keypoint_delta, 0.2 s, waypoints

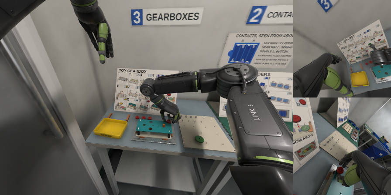R 119 384 430, 2 100 -1, 100 -2 -9, 29, tips 15 25 124, 23 69 125, 6 69 125, -10 40 66, -21 39 60. L -138 58 389, 0 100 -1, 10 -1 -100, 96, tips 15 12 123, 21 -106 124, 4 -106 125, -13 -107 122, -28 -104 102. Base. Camera 446, 0 50 87, 100 0 0

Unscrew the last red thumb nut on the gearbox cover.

R500500500504500499495501500t500503500i500498500m501497500r500501500l500500500 L500500499 B500500500
